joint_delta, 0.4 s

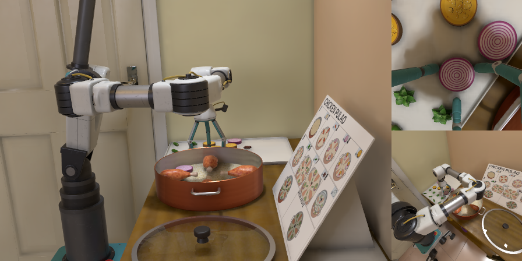R joints 106 25 -91 107 -91 88 -7, 482 25 17, 3 2 -100, -1 -100 -2, 66, tips 0 -39 199, 34 19 200, -34 20 199. Torso joints 174. Base. Camera 564 -1601 549, -7 96 -25, 100 6 -7

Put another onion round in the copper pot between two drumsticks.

R500500500500500500500491t500501500i498499500m506497500 B500500500
